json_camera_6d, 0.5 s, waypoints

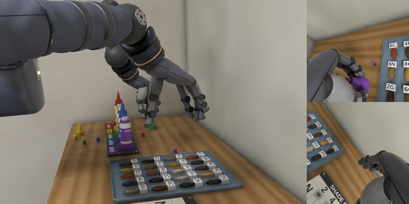R 40 34 683, 5 98 18, 84 -14 53, 96, tips 15 -12 123, 21 106 124, 4 106 125, -13 107 122, -28 104 102. L -16 38 1053, 4 98 18, -71 16 -69, 22, tips 15 -27 124, 24 -63 125, 5 -64 125, -10 -43 56, -22 -42 51. Base. Camera 395, -5 -98 -18
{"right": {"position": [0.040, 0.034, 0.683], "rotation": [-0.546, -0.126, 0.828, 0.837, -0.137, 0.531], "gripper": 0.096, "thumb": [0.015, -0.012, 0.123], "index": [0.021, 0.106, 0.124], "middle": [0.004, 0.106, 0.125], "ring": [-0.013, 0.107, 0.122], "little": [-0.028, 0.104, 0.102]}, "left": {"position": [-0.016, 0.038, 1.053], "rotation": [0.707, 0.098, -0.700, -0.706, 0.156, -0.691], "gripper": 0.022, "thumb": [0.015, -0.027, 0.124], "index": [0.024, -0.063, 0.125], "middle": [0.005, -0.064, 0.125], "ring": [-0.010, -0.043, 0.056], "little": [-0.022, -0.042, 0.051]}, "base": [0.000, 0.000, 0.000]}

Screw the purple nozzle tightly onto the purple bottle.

{"right": {"position": [0.040, 0.034, 0.683], "rotation": [-0.546, -0.126, 0.828, 0.837, -0.138, 0.530], "gripper": 0.096, "thumb": [0.015, -0.012, 0.123], "index": [0.021, 0.106, 0.124], "middle": [0.004, 0.106, 0.125], "ring": [-0.013, 0.107, 0.122], "little": [-0.028, 0.104, 0.102]}, "left": {"position": [-0.016, 0.037, 1.053], "rotation": [0.707, 0.098, -0.700, -0.706, 0.156, -0.691], "gripper": 0.007, "thumb": [0.018, -0.049, 0.117], "index": [0.022, -0.050, 0.121], "middle": [0.005, -0.052, 0.120], "ring": [-0.011, -0.042, 0.056], "little": [-0.022, -0.042, 0.051]}, "base": [0.000, 0.000, 0.269]}
